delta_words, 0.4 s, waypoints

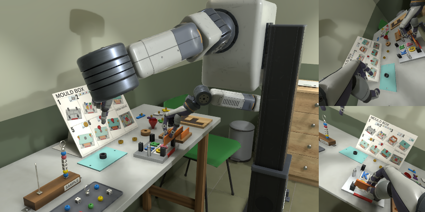R 47 480 1128, -19 96 -22, -88 -6 47, 1, tips 15 40 125, 24 56 126, 7 56 126, -10 41 58, -21 41 53. L -196 343 964, -17 98 10, 3 11 -99, 27, tips 16 -18 124, 15 -76 126, 6 -43 74, -9 -40 66, -21 -39 60. Base. Camera 574, 0 30 95, 100 -1 0

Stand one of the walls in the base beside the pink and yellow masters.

R down 3 away 1 close 1t501508498i499495498m499496498r500500500l501499501 L right 0t500499500i500500500m500500500r500500500l500500500 B500500500
